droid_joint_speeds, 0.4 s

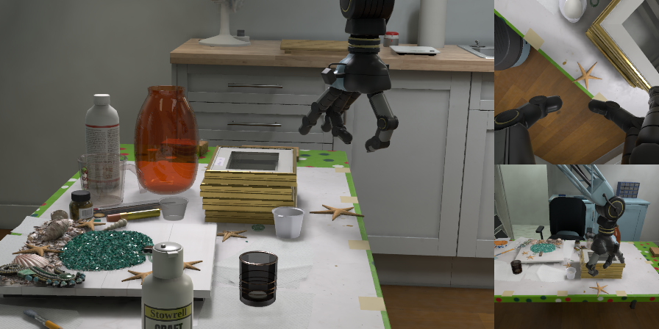R joints 13 48 -11 86 12 47 -24, 777 -258 144, 1 0 -100, 100 -8 1, 43, tips 0 -36 162, 30 123 158, 0 30 159, -30 123 158. Torso joints 507. Camera -233 929 471, 72 -65 -23, -66 -75 2

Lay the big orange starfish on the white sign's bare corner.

[-0.08, 0.16, -0.14, -0.09, 0.19, -0.01, 0.59, 0.71, 0.000, 0.002, -0.001, 0.000, 0.000, 0.000, 0.000, 0.000, -0.001, 0.000, 0.000, 0.000, 0.000]
